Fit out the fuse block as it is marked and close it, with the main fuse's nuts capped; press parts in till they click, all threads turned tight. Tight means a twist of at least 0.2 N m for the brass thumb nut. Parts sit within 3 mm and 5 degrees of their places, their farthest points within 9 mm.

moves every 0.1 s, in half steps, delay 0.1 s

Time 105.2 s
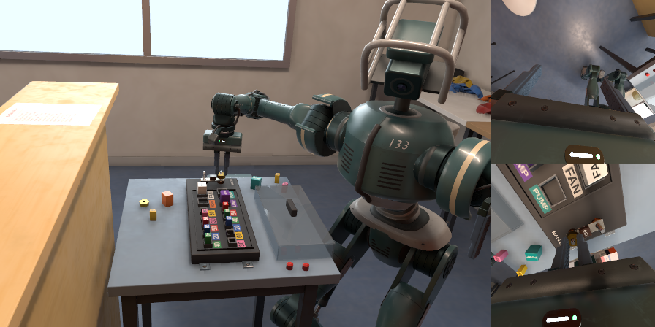C524 R491638535500600500401500516015e516603603 L603590366500600500435500576110e668550400

R500510500500620500500
R500510500500618500500
R500510500500618500500e504504504
R500510500500618500500e502508502
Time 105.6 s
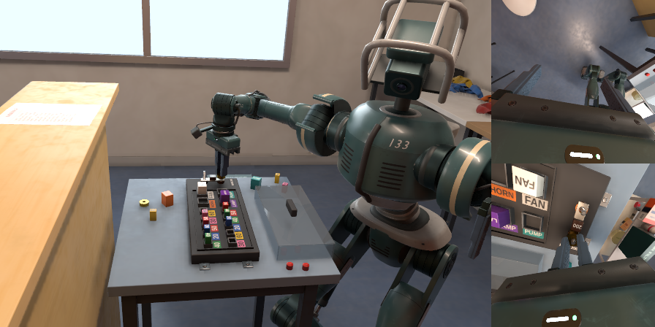C524 R491638535500600500446500584015e516603603 L603590366500600500435500576110e668550400

R500510500500620500500
R500510500500618500500
R500512500500618500500
R500512500500618500500e504504504
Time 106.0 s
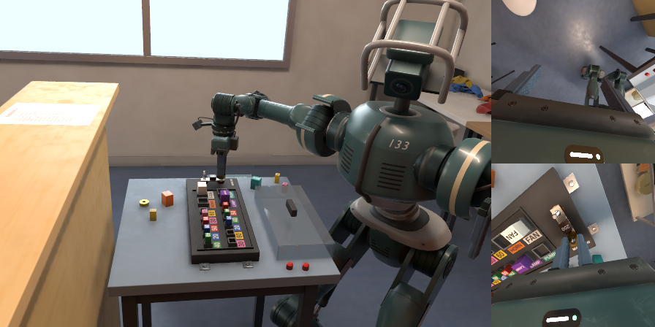C524 R491638535499600500526500597015e516603603 L603590366500600500435500576110e668550400

R500512500498618498500e504508502
R500512500498618500500e504506502
R500512500500618500500e504502504
R500512500500610500500e504502504
